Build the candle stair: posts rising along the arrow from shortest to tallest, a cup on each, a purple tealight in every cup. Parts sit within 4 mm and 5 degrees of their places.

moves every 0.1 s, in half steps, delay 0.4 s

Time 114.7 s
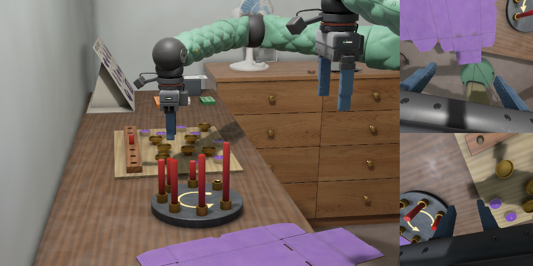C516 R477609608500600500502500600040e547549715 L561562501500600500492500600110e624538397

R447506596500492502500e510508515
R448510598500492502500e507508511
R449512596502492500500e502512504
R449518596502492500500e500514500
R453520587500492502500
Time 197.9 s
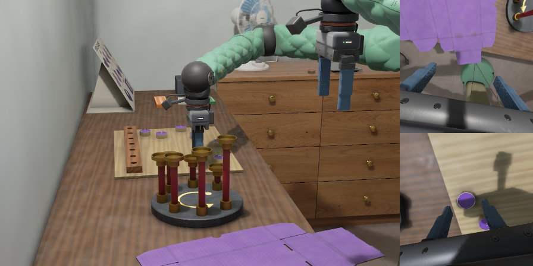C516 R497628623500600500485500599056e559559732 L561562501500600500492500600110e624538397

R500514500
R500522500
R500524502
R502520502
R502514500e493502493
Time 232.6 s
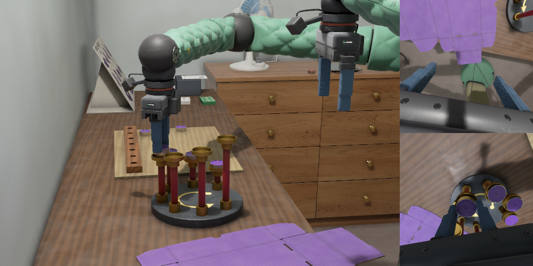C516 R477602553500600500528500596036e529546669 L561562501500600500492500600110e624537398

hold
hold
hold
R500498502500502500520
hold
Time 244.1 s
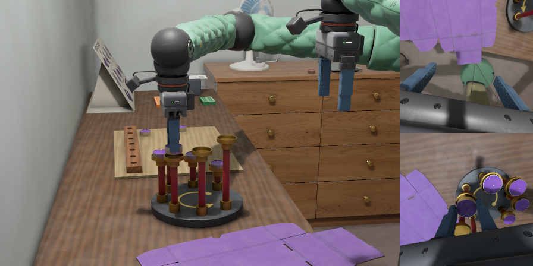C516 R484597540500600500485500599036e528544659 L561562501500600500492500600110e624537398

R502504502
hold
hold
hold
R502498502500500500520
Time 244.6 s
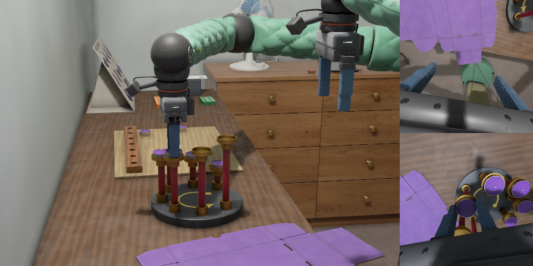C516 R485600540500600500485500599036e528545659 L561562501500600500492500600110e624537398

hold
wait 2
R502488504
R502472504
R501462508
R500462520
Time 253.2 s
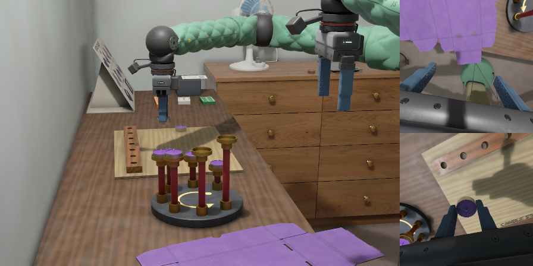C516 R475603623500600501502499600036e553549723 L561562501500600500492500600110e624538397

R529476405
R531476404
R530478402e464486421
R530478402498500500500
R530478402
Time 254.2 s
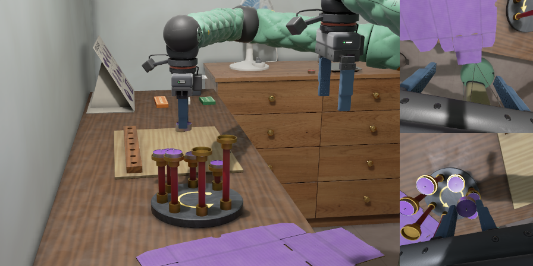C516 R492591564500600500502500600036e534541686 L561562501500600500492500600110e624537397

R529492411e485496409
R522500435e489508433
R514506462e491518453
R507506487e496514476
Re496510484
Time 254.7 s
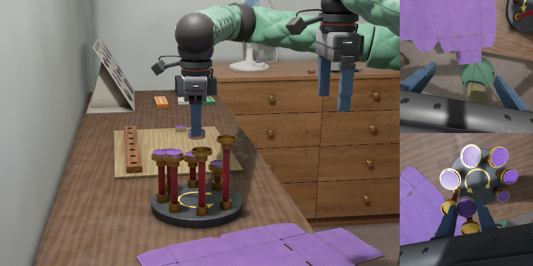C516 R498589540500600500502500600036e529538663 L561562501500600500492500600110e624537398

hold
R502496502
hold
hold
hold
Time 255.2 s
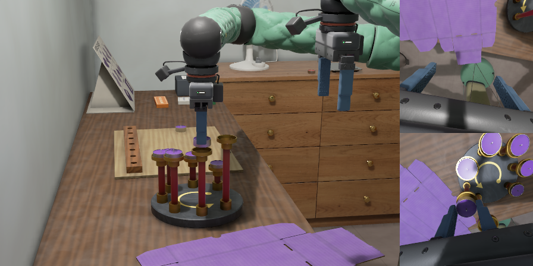C516 R500591535500600500502500600036e529539659 L561561501500600500492500600110e624537398

R503496506
hold
hold
hold
R500498502
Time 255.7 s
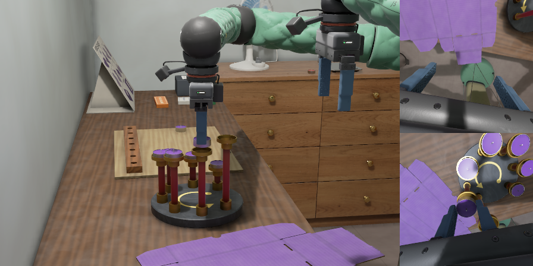C516 R500591535500600500502500600036e529539659 L561562501500600500492500600110e624537398

R500502502
R500506504
R500508504
R502508502
R502508502
R502506502
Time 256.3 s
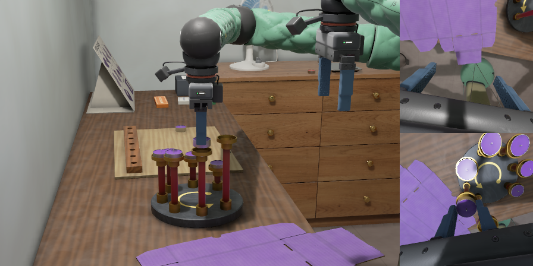C516 R500592535500600500502500600036e528540659 L561562501500600500492500600110e624537398

R502506502
R502506502
R502504502
hold
hold
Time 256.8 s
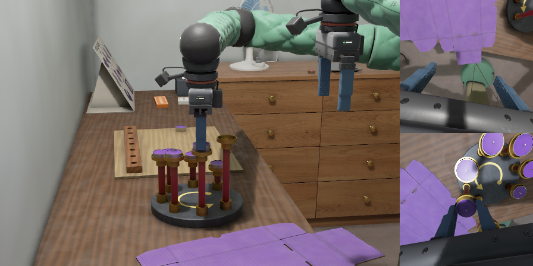C516 R500594535500600500502500600036e528541659 L561562501500600500492500600110e624537398

hold
R502498504500500500520
hold
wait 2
R502486502
R502470502
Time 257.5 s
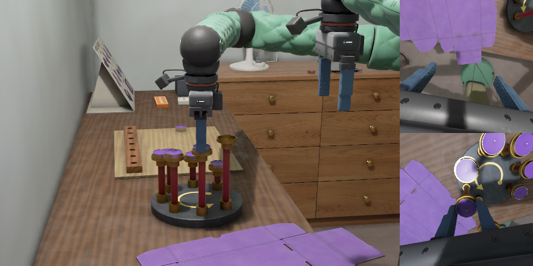C516 R500595536500600500502500600053e528542659 L561562501500600500492500600110e624537398

R501462508
R500464522
R499474548
R494488579500498500500
R492500599e514508579
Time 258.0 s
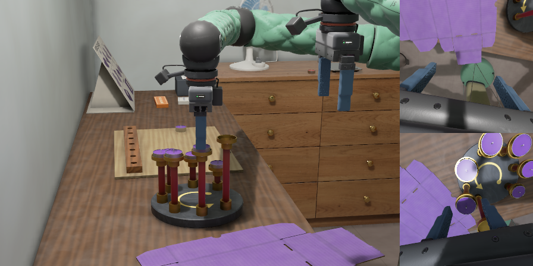C516 R500591536500600500502500600056e529539660 L561562501500600500492500600110e624537398

R491508609e519510587
R491510607500498500500
R491514607
R493514605
R493516605
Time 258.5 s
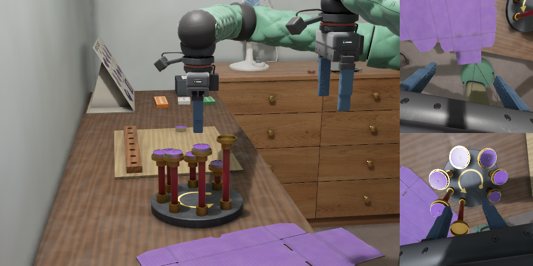C516 R498589557500600500501500600056e533539679 L561562501500600500492500600110e624537398

R491516609500498500500e534518581
R493516607e536516575
R491518609e537516571
R493520607502498500500
R491518607
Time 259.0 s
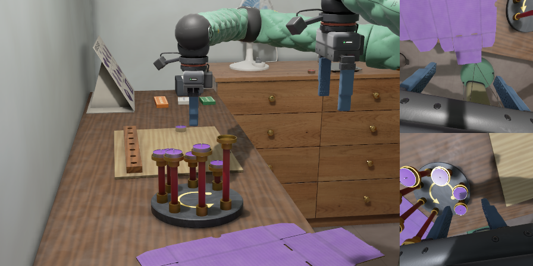C516 R495594587500600500500500600056e542543705 L561562501500600500492500600110e624538397

R491518605500498500500
R491518607
R491520609e546518558
R493520607500498500500e545510552
R493520605
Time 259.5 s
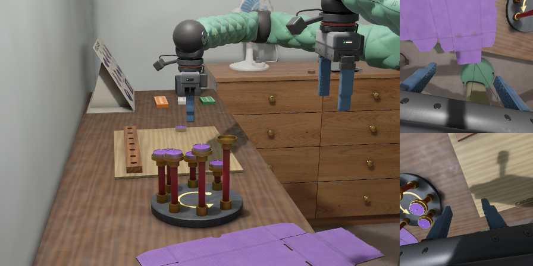C516 R492600616500600500498500600056e555548726 L561562501500600500492500600110e624538397

R491522605
R491522607
R493522605502498500500
R491524607e542510534
R491524605500498500500e541510532 Le492500503
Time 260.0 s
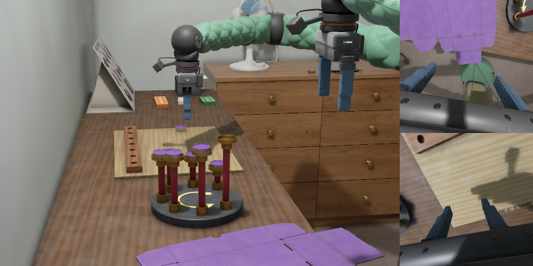C516 R489606646500600500497500600056e571552744 L561562501500600500492500600110e624538397

R491522605e539516530
R492522603e535510525
R492528601
R490526603500498500500
R492526603
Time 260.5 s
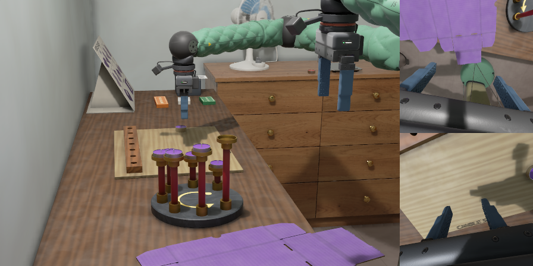C516 R486613675500600500496500600056e585555755 L561561502500600500492500600110e624537397

R492530601502498502500
R492530595
R496530579e511506507
R497524553
R498514524
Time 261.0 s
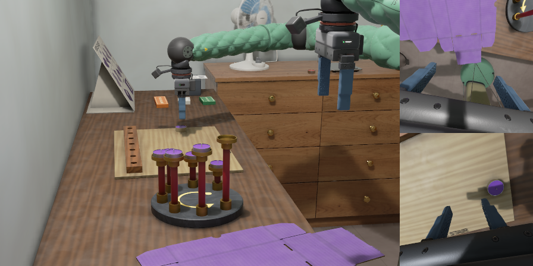C516 R484622704500600500494500600056e596558762 L561561502500600500492500600110e624537397

R501504508
hold
R502496498500500500500
hold
R502500498
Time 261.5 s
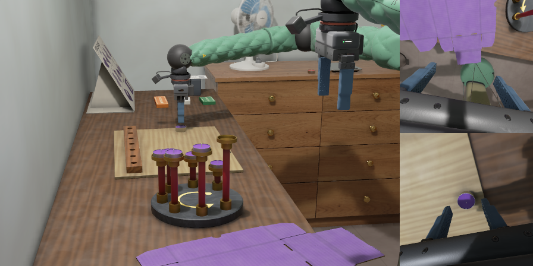C516 R483628717500600500494500600056e600559764 L561561502500600500492500600110e624537397

R502506500
R502514500
R502522498
R502522498
R502518500
R504512500
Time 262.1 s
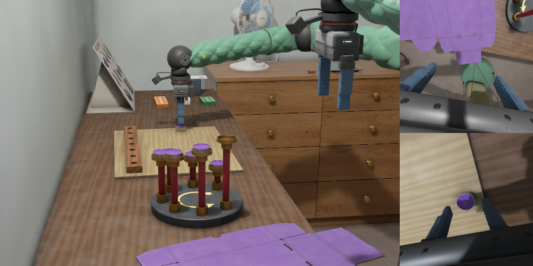C516 R483630717500600500494500600056e600560764 L561561502500600500492500600110e624537397

R504502498
hold
R502494498500500500475
hold
hold
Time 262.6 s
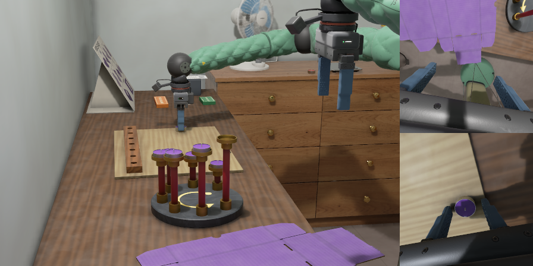C516 R483635717500600500494500600056e599561764 L561561502500600500492500600110e624537397

hold
R502494498
R502482498500500500492
R501468494
R507458471
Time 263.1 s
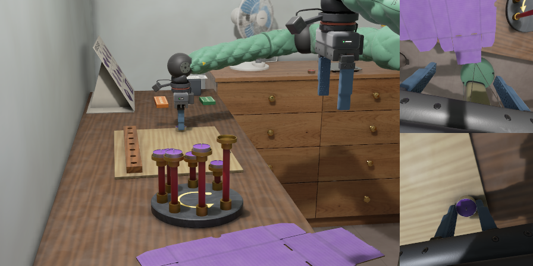C516 R483635717500600500494500600037e599561764 L561561502500600500492500600110e624537397

R512456444
R516456418e470488485
R520456403e462488480
R520456395e459490476
R522462397e457490474
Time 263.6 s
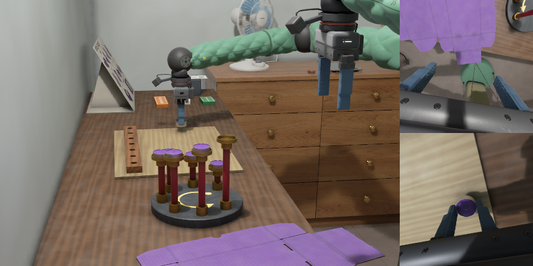C516 R484628711500600500494500600036e599560763 L561561502500600500492500600110e624537397

R521462393
R521464393
R521464393
R522466397
R520464395e441486456
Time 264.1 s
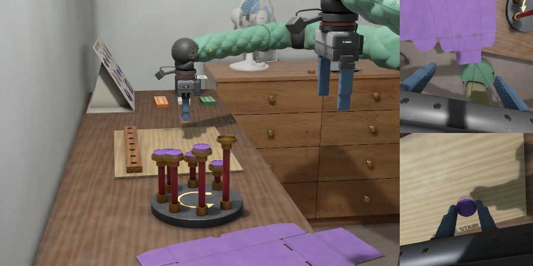C516 R489617683500600500494500600036e590556759 L561562502500600500492500600110e624538397

R520466397e441482454
R522468397e443486454
R522468395
R522470395
R522468395
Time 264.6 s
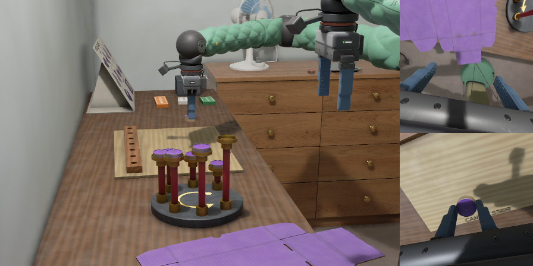C516 R494608654500600500494500600036e577553749 L561562502500600500492500600110e624538397

R522470395e439486436
R522470397e438482428
R522470397e440486426
R522472397e442488421
R522472397e443488417
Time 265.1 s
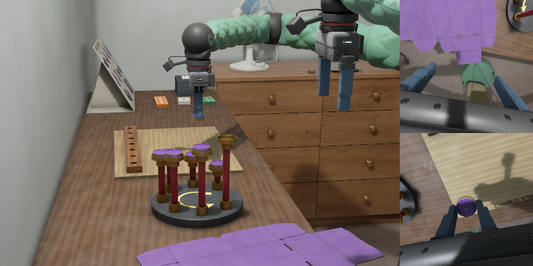C516 R499601625500600500494500600036e562549734 L561562501500600500492500600110e624537397

R520472397e447484417
R522472395
R522474395
R522474397
R522474397
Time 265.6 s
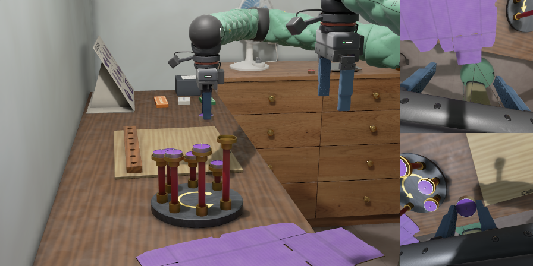C516 R504593596500600500494500600036e547543714 L561562501500600500492500600110e624537397

R522476395e461486397
R522480399e468484401
R522482399e472488400
R519486406
R515496430
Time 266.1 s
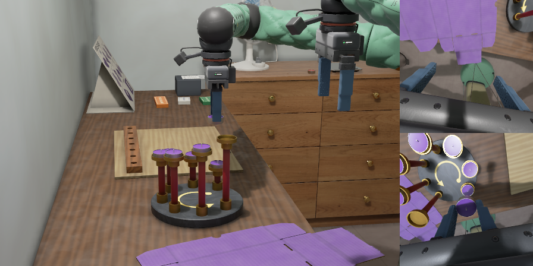C516 R510587566500600500494500600036e536538689 L561562501500600500492500600110e624537397

R510504457
R505504485
R504500500
hold
hold
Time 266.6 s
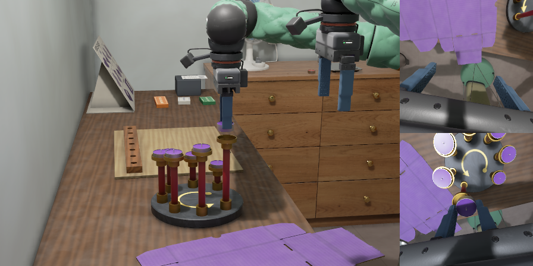C516 R514586544500600500494500600036e531536669 L561562501500600500492500600110e624537398

R502498500
R502502500
R502506502
R504508504
R504506504
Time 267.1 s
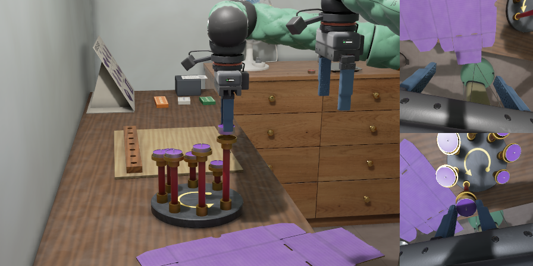C516 R514586543500600500494500600036e530536668 L561562501500600500492500600110e624537398

R502506504
R502508502
R502508502
R502506502
hold
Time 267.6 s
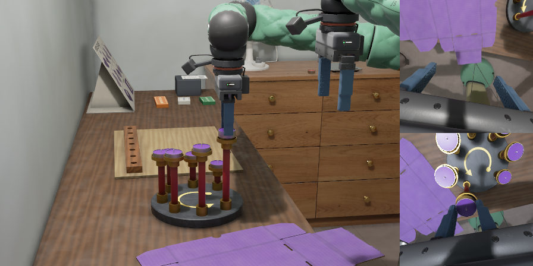C516 R514589543500600500494500600036e530537669 L561562501500600500492500600110e624537398

hold
hold
hold
R502498502500500500534
hold
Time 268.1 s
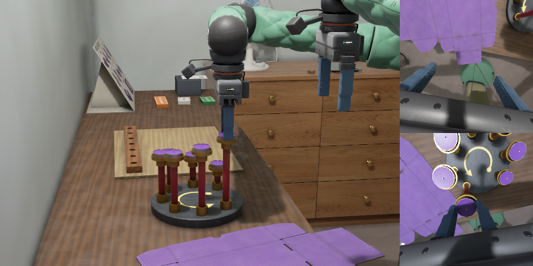C516 R514591543500600500494500600036e530538669 L561562501500600500492500600110e624537398

hold
hold
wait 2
R502490504
R502476504
R511458507
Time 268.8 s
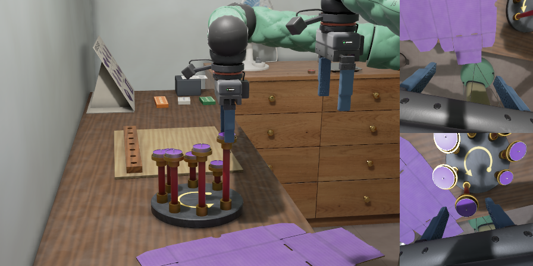C516 R514591543500600500494500600070e530538669 L561562501500600500492500600110e624537398

R530442515
R547432523
R559430530
R568438535e513466525
R574444537
R576452537
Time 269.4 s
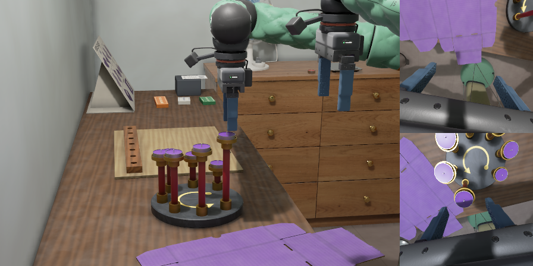C516 R518581545500600500494500600070e532532672 L561562501500600500492500600110e624537398

R572466537
R555486529
R534504519
R515510509
R506506503
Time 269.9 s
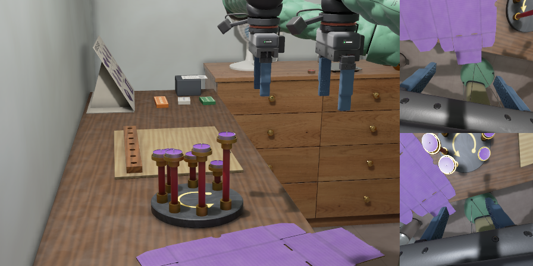C516 R537566554500600500494500600070e536524681 L561562501500600500492500600110e624537398

hold
hold
hold
hold
hold
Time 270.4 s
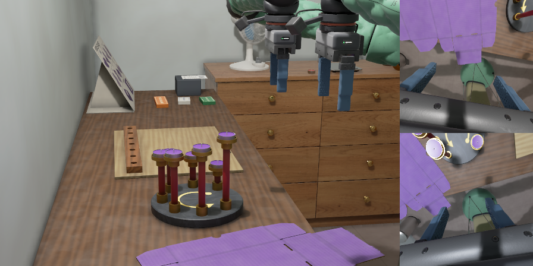C516 R543567557500600500494500600070e536524683 L561562501500600500492500600110e624537398

hold
hold
hold
hold
hold
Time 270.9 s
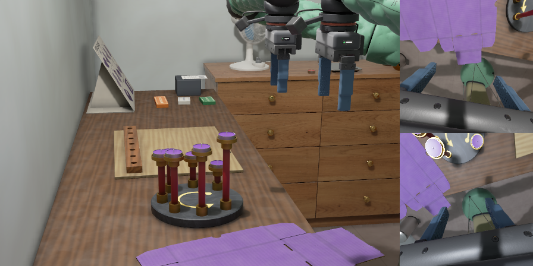C516 R543567557500600500494500600070e536525683 L561562501500600500492500600110e624537398

hold
hold
hold
hold
hold
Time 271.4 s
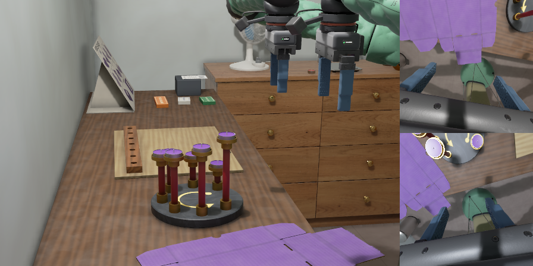C516 R543567557500600500494500600070e536525683 L561562501500600500492500600110e624537398

done
